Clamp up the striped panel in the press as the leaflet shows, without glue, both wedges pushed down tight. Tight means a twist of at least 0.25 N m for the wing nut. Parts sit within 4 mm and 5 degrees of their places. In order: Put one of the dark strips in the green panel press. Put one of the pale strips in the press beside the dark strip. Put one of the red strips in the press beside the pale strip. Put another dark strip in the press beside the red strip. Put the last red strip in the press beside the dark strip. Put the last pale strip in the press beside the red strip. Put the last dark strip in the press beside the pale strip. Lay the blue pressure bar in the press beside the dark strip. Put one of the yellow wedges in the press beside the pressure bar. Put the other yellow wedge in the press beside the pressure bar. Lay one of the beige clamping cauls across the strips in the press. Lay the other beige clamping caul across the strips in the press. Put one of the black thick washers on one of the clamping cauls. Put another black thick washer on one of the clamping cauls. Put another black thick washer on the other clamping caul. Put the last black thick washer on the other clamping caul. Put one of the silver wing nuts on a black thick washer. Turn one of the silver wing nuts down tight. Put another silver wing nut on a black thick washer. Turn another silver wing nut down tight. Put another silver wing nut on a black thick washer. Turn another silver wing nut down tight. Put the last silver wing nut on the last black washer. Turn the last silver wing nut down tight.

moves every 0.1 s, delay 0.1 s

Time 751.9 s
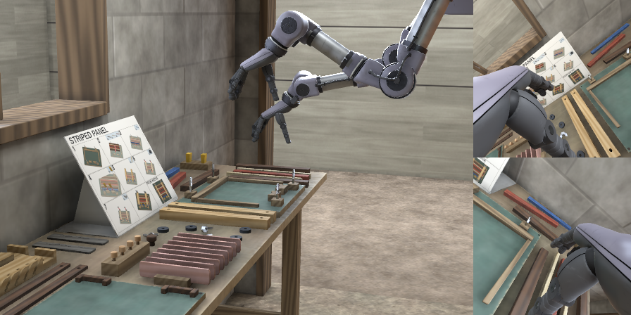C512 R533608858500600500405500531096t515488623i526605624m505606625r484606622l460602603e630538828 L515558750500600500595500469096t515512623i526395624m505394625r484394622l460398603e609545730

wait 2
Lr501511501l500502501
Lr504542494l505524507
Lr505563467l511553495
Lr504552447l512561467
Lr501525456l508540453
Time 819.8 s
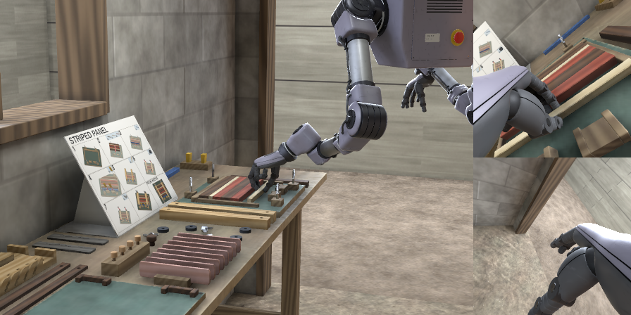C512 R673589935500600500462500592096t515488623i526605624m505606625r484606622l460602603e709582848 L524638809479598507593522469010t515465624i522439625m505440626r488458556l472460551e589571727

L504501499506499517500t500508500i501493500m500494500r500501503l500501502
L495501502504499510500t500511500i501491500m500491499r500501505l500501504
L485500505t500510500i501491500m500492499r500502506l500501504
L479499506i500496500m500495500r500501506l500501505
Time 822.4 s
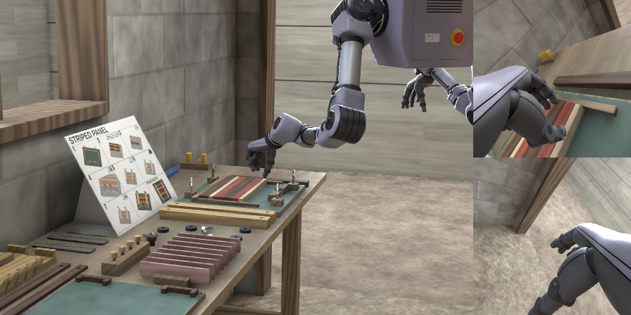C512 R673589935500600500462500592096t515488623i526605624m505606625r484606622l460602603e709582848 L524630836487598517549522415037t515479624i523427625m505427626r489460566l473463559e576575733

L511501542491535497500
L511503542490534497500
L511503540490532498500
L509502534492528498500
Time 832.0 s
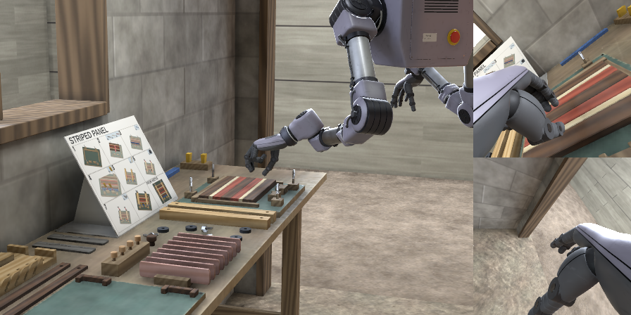C512 R660589944500600500455500589096t515488623i526605624m505606625r484606622l460602603e702582861 L520623808473596506593528477027t515474624i522432625m505432626r489460566l473463559e593568728

B556498564
B552498561
L500500499500500500500 B546498554
B534498539
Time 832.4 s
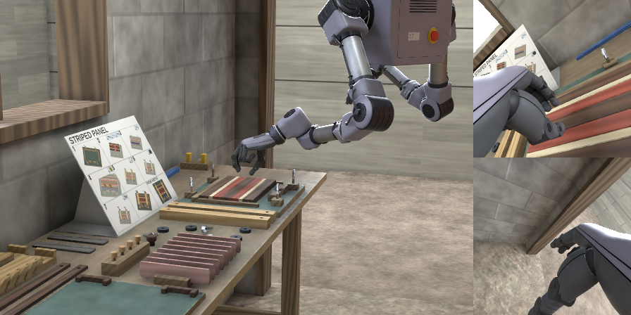C512 R621589968500600500439500579096t515488623i526605624m505606625r484606622l460602603e678582893 L509623807472596501596528495027t515474624i522432625m505432625r489460566l473463559e596568742

B520499523
hold
hold
hold
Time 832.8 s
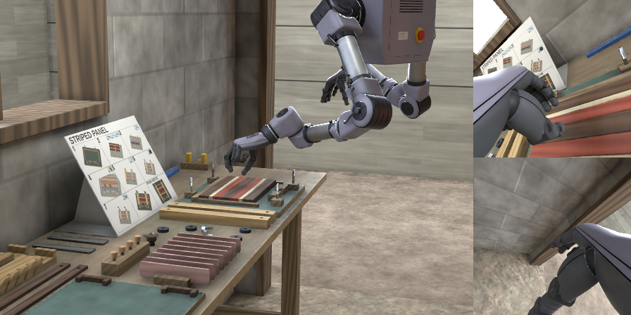C512 R603589975500600500433500574096t515488623i526605624m505606625r484606622l460602603e666582906 L504623806472596499596528503027t515474624i522432625m505432625r489460566l473463559e597568748

hold
hold
hold
L491499510500501499500
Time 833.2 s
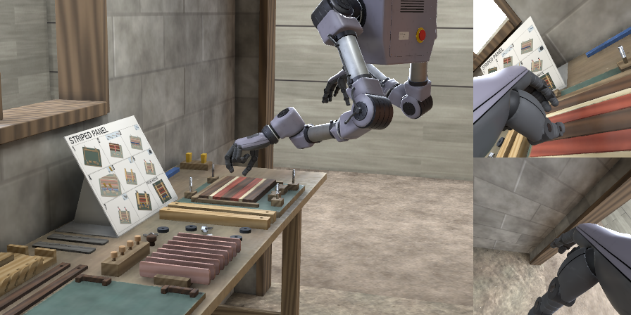C512 R604589975500600500433500574096t515488623i526605624m505606625r484606622l460602603e667582905 L505623806472596499596528503027t515474624i522432625m505432625r489460566l473463559e597568748

L480498522500502499500
L471497532500504499500
L468498536500504498500
L464497539500504498500
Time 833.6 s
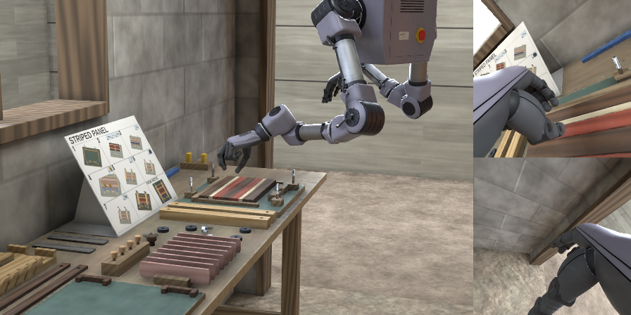C512 R604589975500600500433500574096t515488623i526605624m505606625r484606622l460602603e667582905 L497622814473596500596527500027t515474624i522432625m505432625r489460566l473463559e591575755

L464496540500505498500
L462496541500505498500
L462497541500505498500
L463498541500505498500
